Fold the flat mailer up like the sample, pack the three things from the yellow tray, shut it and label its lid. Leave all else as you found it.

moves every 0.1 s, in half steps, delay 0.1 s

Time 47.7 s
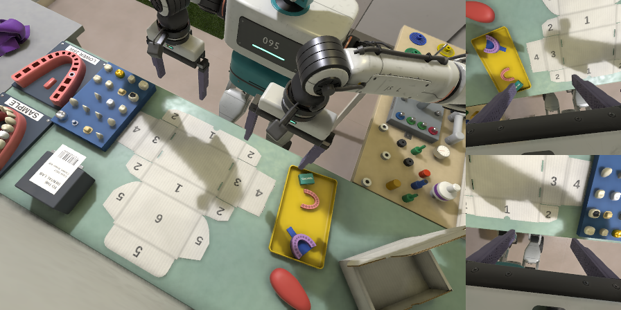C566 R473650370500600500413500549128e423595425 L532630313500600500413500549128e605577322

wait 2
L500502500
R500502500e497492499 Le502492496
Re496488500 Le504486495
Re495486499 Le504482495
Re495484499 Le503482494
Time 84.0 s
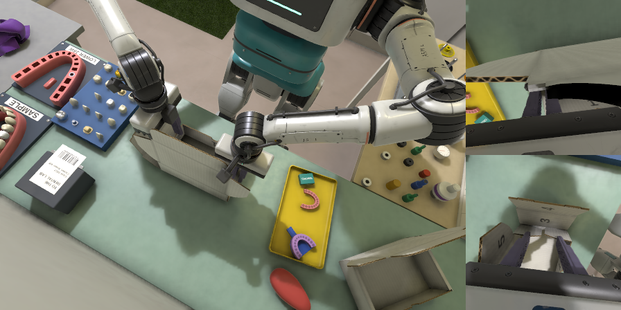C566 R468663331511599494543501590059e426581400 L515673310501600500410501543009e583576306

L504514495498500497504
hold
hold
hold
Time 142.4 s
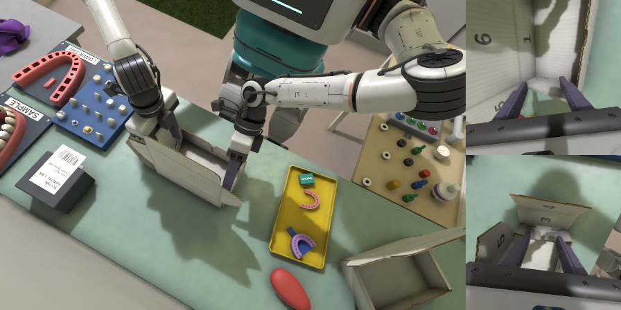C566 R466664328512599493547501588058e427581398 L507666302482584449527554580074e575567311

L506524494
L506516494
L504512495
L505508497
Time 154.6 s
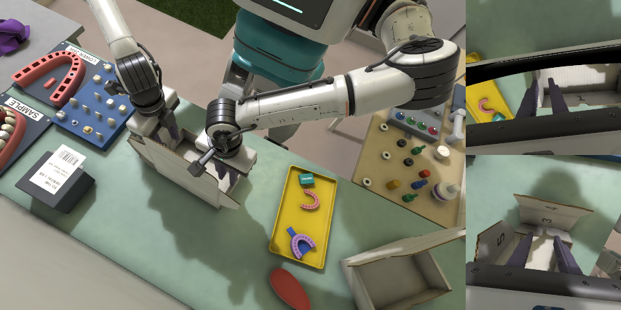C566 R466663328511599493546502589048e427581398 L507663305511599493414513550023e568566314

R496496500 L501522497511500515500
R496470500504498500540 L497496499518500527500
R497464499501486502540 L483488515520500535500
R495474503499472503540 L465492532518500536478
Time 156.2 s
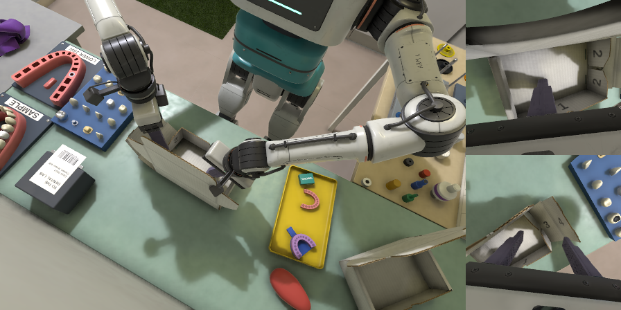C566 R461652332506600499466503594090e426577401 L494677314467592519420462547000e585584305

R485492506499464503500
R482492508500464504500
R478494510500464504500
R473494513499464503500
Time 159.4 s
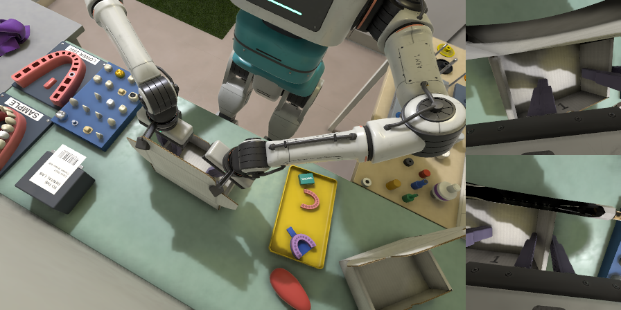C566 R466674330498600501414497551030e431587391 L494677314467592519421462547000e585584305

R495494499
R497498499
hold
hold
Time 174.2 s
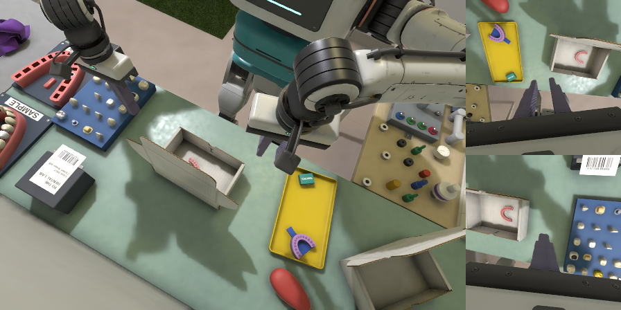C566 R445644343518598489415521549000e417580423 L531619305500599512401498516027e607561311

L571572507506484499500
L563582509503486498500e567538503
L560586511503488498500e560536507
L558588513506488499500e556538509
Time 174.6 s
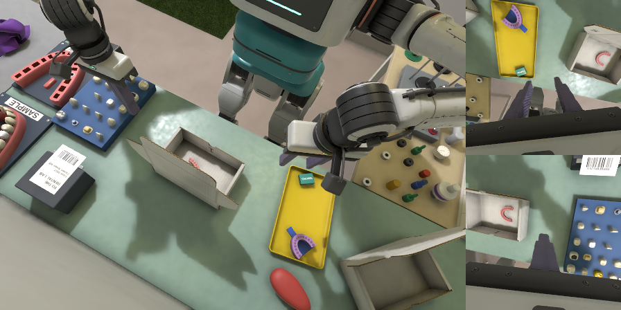C566 R445644343518598489415521549000e417580423 L546634306499599515400499505050e622569311

L559588510506488499500
L559586510503488498500
L557584511503488498500
L553580511503490498500
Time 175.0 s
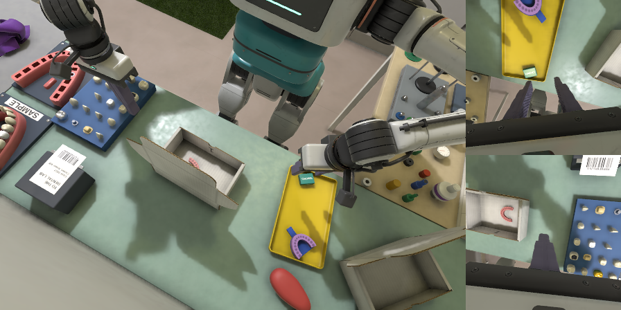C566 R445644343518598489415521549000e417580423 L559654308499598519400500495050e634579314

L544570509502492499500
L526540506500494500500
hold
L500500500500500500500
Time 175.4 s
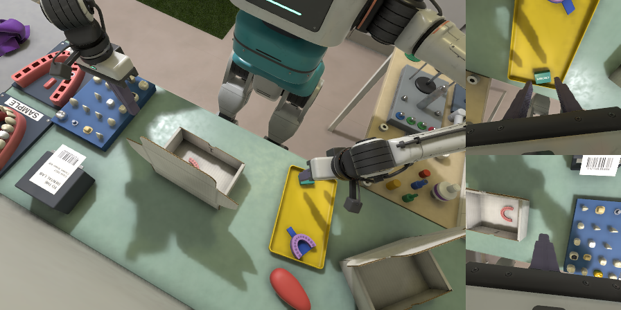C566 R445644343518598489415521549000e417580423 L567665310498598520401500490050e639583316

hold
L500502500
L499516498
L499532498
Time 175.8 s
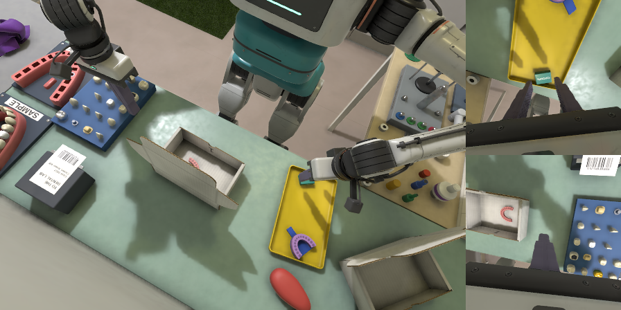C566 R445644343518598489415521549000e417580423 L567667310498598520401500490050e638584316

L500536500e493504495
L500534500
L499528498
L500522500
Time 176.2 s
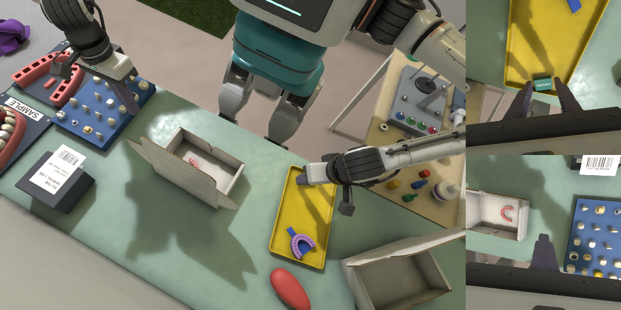C566 R445644343518598489415520549000e417581423 L567674310498598521401500490050e637585315

L500512500
hold
hold
L500500500500500500497
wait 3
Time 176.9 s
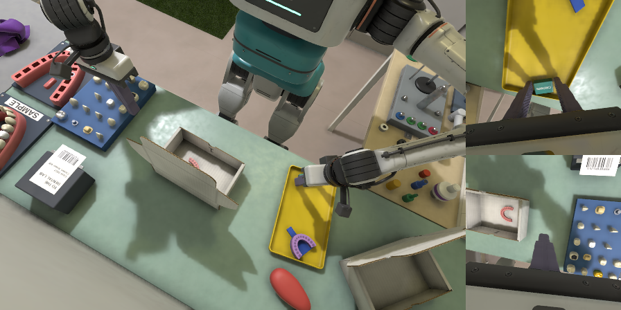C566 R445644343518598489415521549000e417581423 L567676310498598520401500490050e637586315

L500500500500500500497
hold
L500500500500500500497
hold
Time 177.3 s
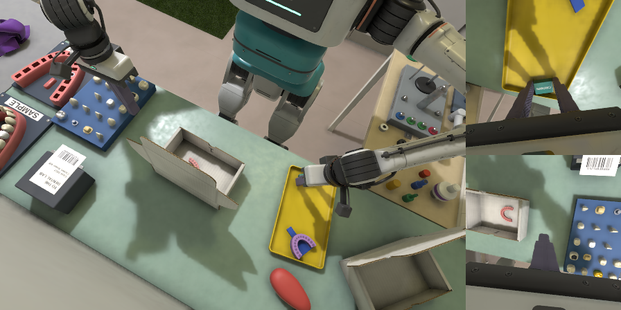C566 R445644343518598489415521549000e417581423 L567676310498598520401500490042e637586315

L500500500500500500497
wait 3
L500478500
L500456500
L500444500
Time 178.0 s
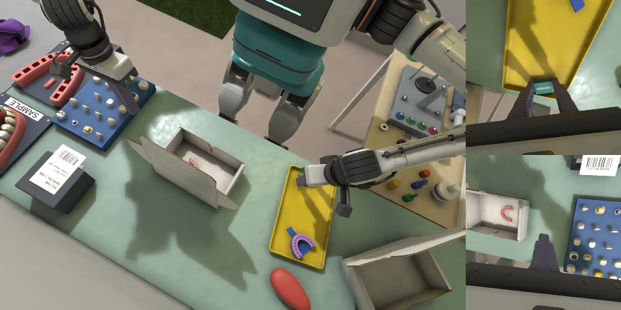C566 R445644343518598489415520549000e417581423 L567673310498598520401500490042e638584315

L500444500
L500462500
L500486500502500499500
hold
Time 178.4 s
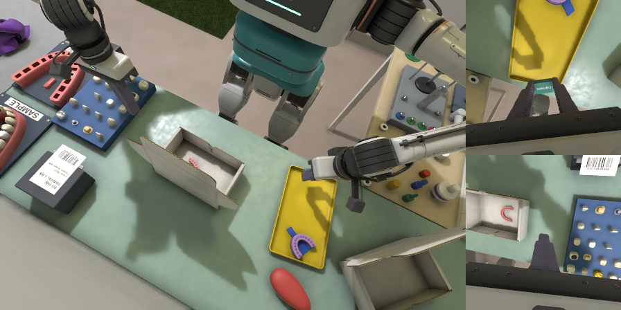C566 R445644343518598489415521549000e417581423 L567663310498598520401500490042e639583316

hold
L477468497500492500500
L456434491500484500500e470464488
L442418487500480500500
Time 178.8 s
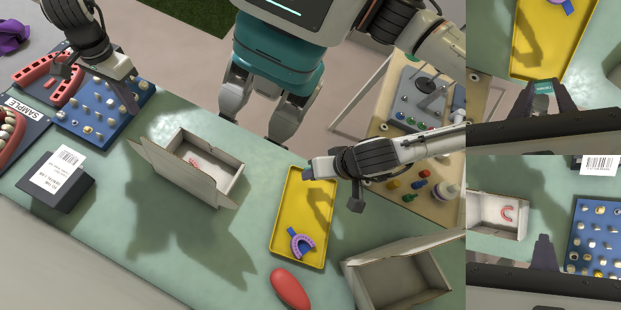C566 R445644343517598489415520549000e417581423 L563658309497598521401500486042e636579315

L439414487500480500500
L437412488500480500500
L437412488500480500500
L437412488500478500500
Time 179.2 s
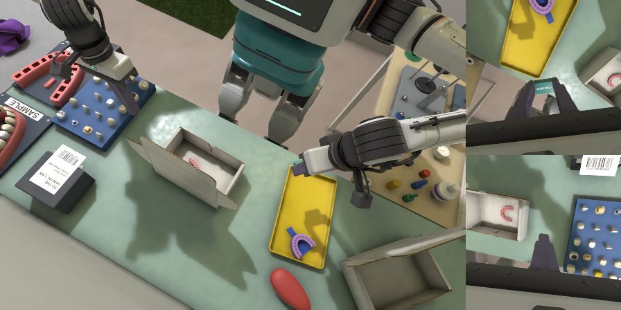C566 R445644343517598489415520549000e417581423 L550639307494598520404501471042e625570312

L437412488500478500500e447454496
L432418491500478500500e442452499
L424430496500476500500e436458500
L411456506500474500500e428466500
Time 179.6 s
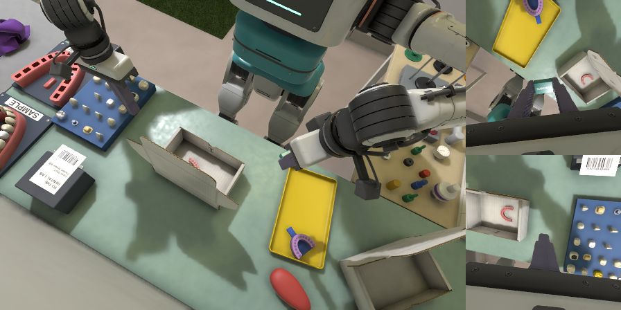C566 R445644343517598489415520549000e417580423 L536621305491598519411501455042e612561312

L402484515498472501500
L403514524499472503500
L408540528499474503500
L414558531500478500500
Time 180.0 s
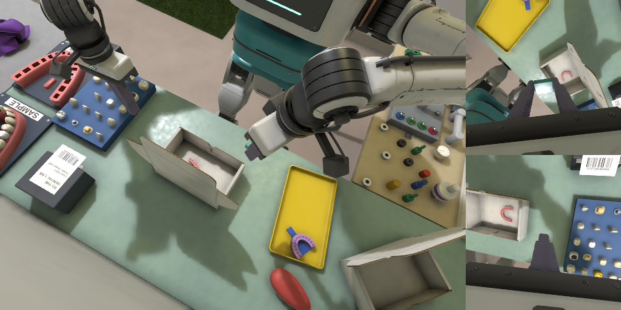C566 R445644343517598489415520549000e417580423 L515619309488598517422501438042e595558311

L418564534500480500500e431508501
L420564533499480503500e433510504
L420564533499478503500e432514507
L420566533499478503500
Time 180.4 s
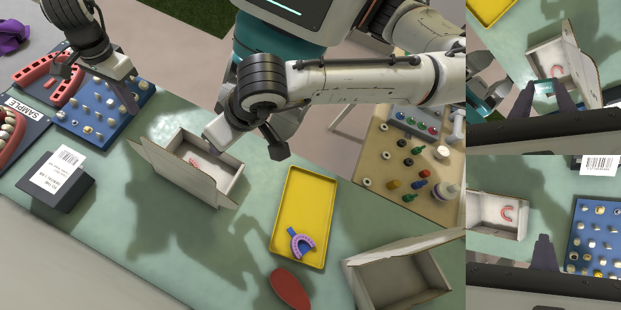C566 R445644343517598489415520549000e417581423 L497633316485598514433501426042e579561312

L420564533499480503500
L422564534498480501500
L426568532500480500500
L444582523501486502500e442536515
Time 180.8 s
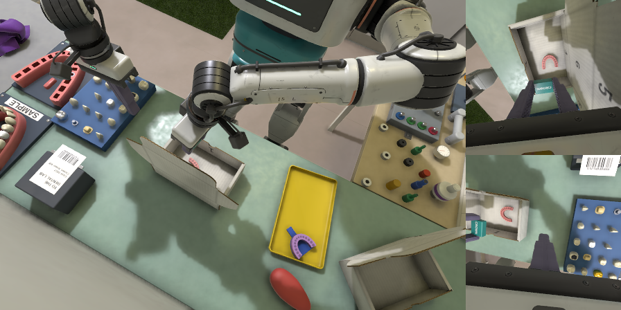C566 R445644343517598489415520549000e417580423 L480647324483598512445501416042e563567316

L466594513499492503500
L486596504
L497592499
L500574500
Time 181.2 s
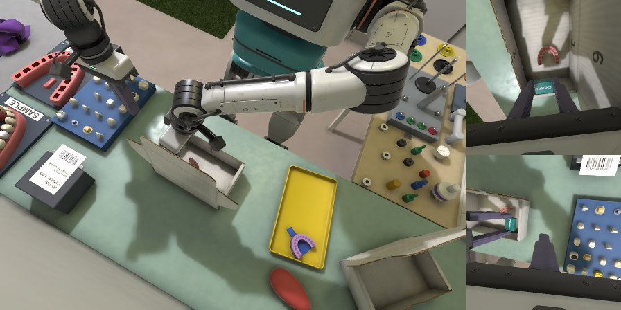C566 R445644343517598489415520549000e417580423 L473667327482598511450501413042e556577317

L500550500500500500508
L502524499
L502508499
hold
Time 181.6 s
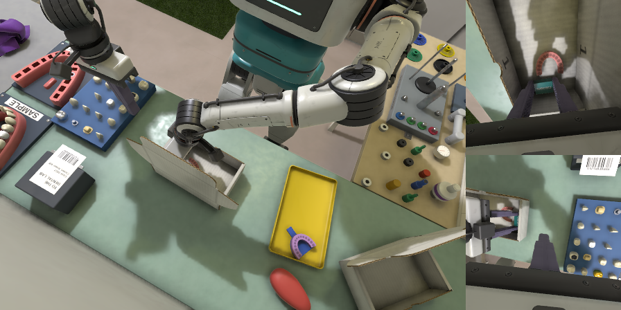C566 R445644343518598489415520549000e417580423 L473676327482598511450501414042e555582317

hold
hold
hold
hold
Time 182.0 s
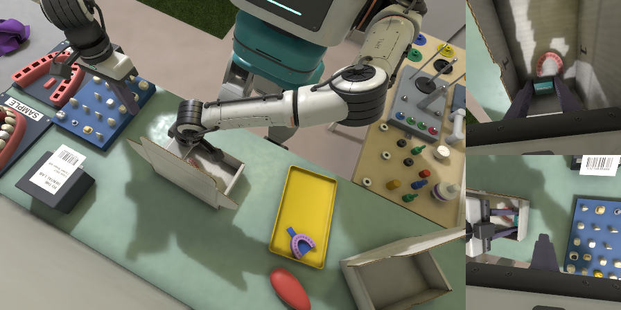C566 R445644343518598489415521549000e417580423 L473676326482598511450501414050e555582316

hold
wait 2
L500460500499502498500e502474503
L500420500497504499500e506450506
L502398499496506498500e511442507
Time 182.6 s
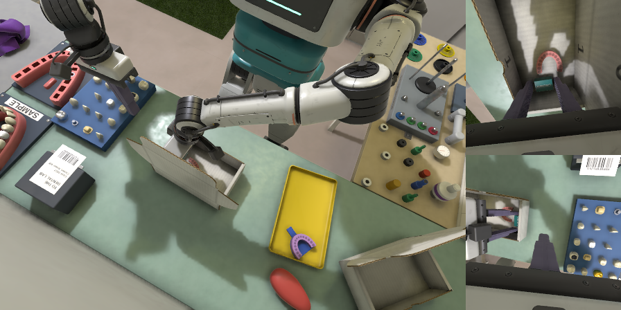C566 R445644343518598489415521549000e417580423 L473668326483598510449500414050e556576317

L510396497498508497500e517446506
L533404485498508497500e536446498
L560418477498508497500e557450487
L576426467498506497500e572456484
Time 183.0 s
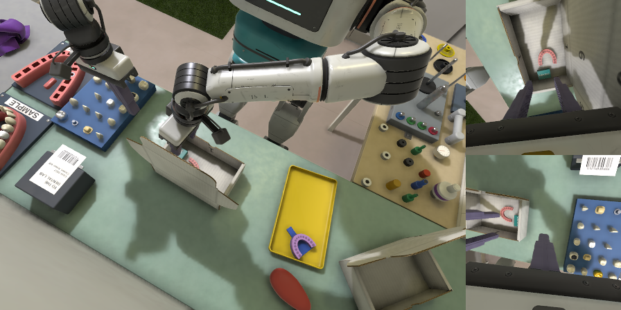C566 R445644343518598489415521549000e417580423 L480647323485599509444499417050e564564316

L581432464498506497500e575462486
L582436466500508496500e577466490
L582436466500508496500
L584436465498506497500
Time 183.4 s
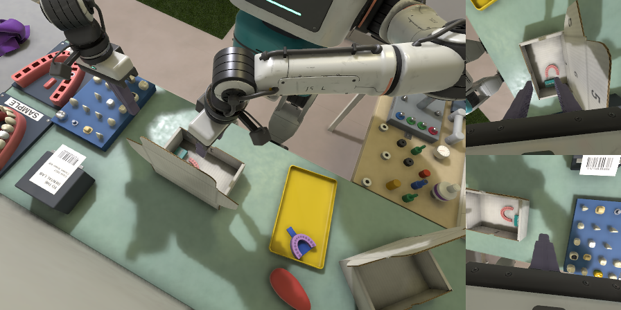C566 R445644343518598489415521549000e417580423 L498632316488599508439499420050e581557314

L583436463497506495500
L585436462497508495500
L586442461497508495500e569484506
L589462455497508495500e569492506
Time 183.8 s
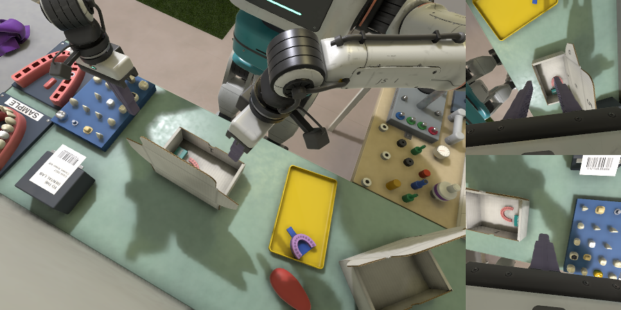C566 R445644343518598489415521549000e417580423 L517619307490599506435498424050e598553314

L591484450499508494479e567506503
L587516443499510494500e561520497
L579542440497510495500e554530494
L566566443497508495500e543536491
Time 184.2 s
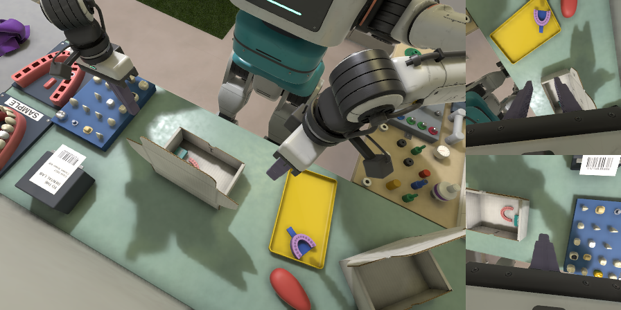C566 R445644343518598489415521549000e417580423 L535621295494600505430499429050e611557313

L557578446497506495500e533538490
L552582447495506496500e529538490
L552584447496506498500e528540493
L552584449496506498500e524540493
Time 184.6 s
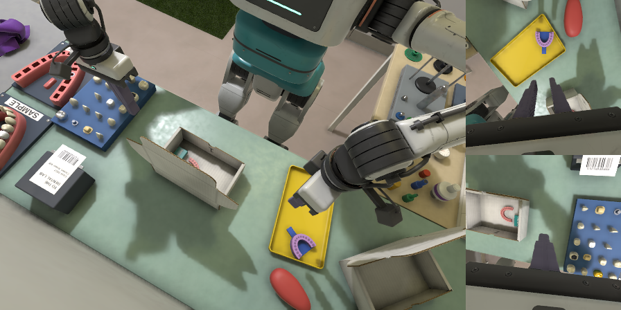C566 R445644343518598489415521549000e417580423 L547638284497600503426500432029e618565311

L552584449496506498500e519538493
L552582449496508498500e515534494
L553582448498508497500
L548576451498506497500
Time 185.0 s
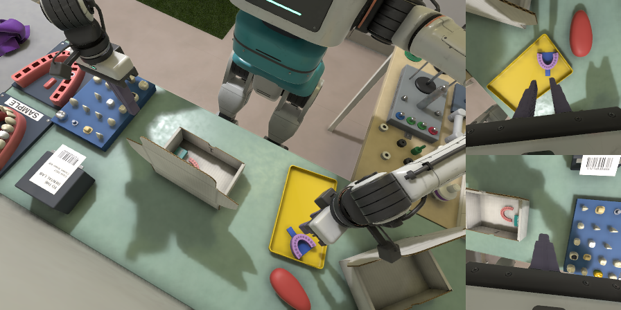C566 R445644343518598489415521549000e417580423 L558657272499600502423500436029e622573310

L540566458496504498500
L523538475
L509512492
hold
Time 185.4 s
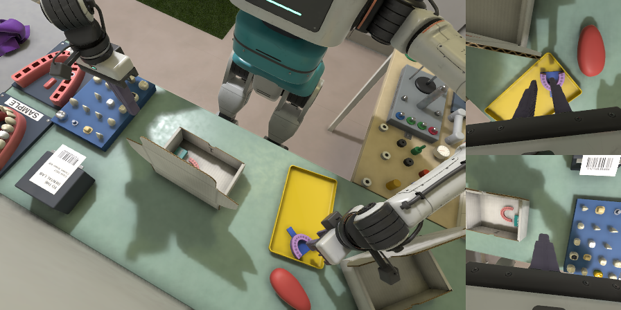C566 R445644343518598489415520549000e417580423 L564666266500600501422500438029e622578309

hold
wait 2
L498498501
L498498501500502500500
hold
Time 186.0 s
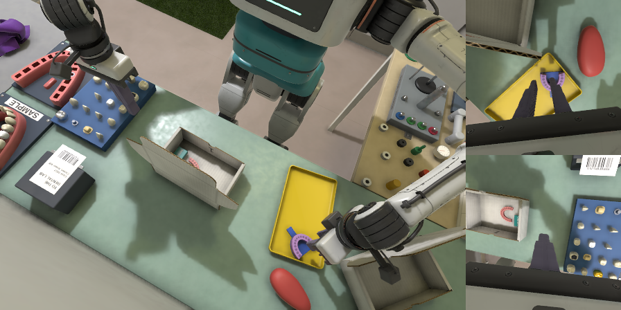C566 R445644343518598489415520549000e417580423 L564666266500600500422500438029e622578309

hold
L499518498
L501534497500502500500
L502540496500504500500
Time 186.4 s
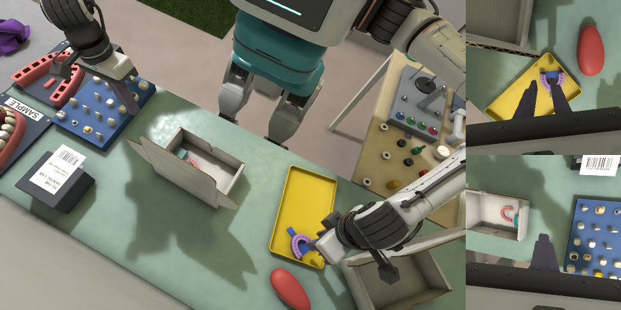C566 R445644343518598489415521549000e417580423 L564668266500600500421500439029e622579309

L501536497
L500530500
L500522500
L500512500
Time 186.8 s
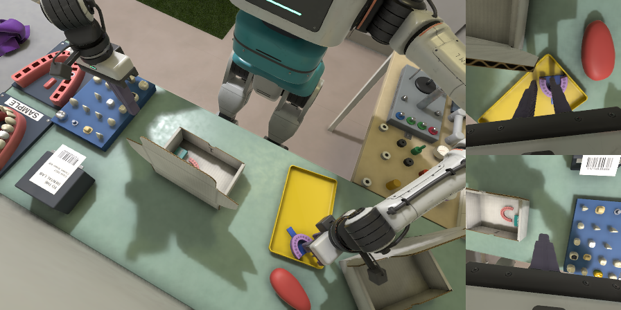C566 R445644343518598489415520549000e417580423 L564675266500600500420500440029e621582308

hold
hold
L500500500500500500497
hold
